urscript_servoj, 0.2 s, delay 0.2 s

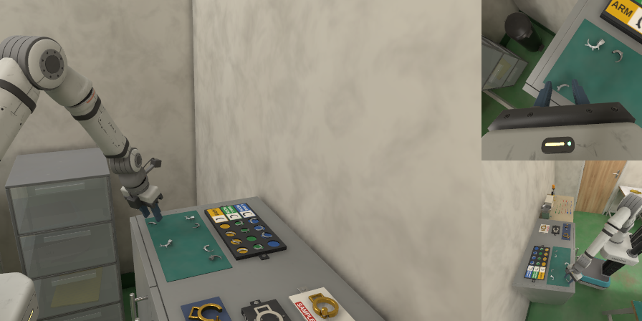R joints -57 40 104 -13 12 -160, 411 512 30, 26 31 -92, 75 -66 -1, 39. Torso joints 565. Base. Camera 449 -590 599, 20 92 -34, 98 -20 2
servoj([-0.9874, 0.7007, 1.8230, -0.2254, 0.2144, -2.7924])
rq_move(164)
set_torso([0.565])
set_base([0.000, 0.000, 0.0000])

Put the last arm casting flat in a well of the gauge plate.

servoj([-0.9831, 0.7097, 1.8200, -0.2085, 0.2069, -2.8205])
rq_move(171)
